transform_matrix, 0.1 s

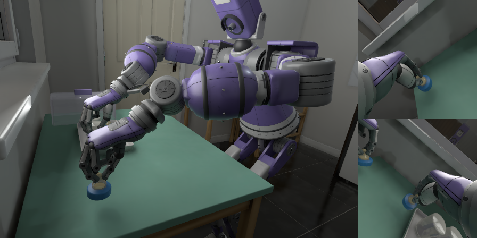R 679 32 890, 20 4 -98, 96 18 20, 3, tips 16 39 125, 23 57 125, 6 56 126, -10 43 56. L 697 256 880, 20 -1 -98, -98 4 -20, 3, tips 15 -37 124, 24 -54 125, 6 -56 126, -10 -42 56. Base. Camera 750 676 1142, -46 -83 -30, -88 47 7
right matrix: -0.187 0.963 0.195 0.679 0.982 0.184 0.036 0.032 -0.001 0.198 -0.980 0.890; gripper: 0.003; thumb: 0.016 0.039 0.125; index: 0.023 0.057 0.125; middle: 0.006 0.056 0.126; ring: -0.010 0.043 0.056
left matrix: -0.045 -0.979 0.199 0.697 -0.999 0.044 -0.007 0.256 -0.002 -0.199 -0.980 0.880; gripper: 0.003; thumb: 0.015 -0.037 0.124; index: 0.024 -0.054 0.125; middle: 0.006 -0.056 0.126; ring: -0.010 -0.042 0.056
base: 0.000 0.000 0.000

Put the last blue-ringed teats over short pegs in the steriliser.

right matrix: -0.188 0.964 0.188 0.642 0.982 0.184 0.035 0.023 -0.001 0.191 -0.982 0.900; gripper: 0.000; thumb: 0.016 0.051 0.121; index: 0.022 0.052 0.124; middle: 0.006 0.049 0.123; ring: -0.010 0.043 0.055
left matrix: -0.114 -0.975 0.189 0.674 -0.993 0.113 -0.021 0.229 -0.001 -0.191 -0.982 0.886; gripper: 0.000; thumb: 0.016 -0.047 0.120; index: 0.023 -0.050 0.124; middle: 0.006 -0.050 0.123
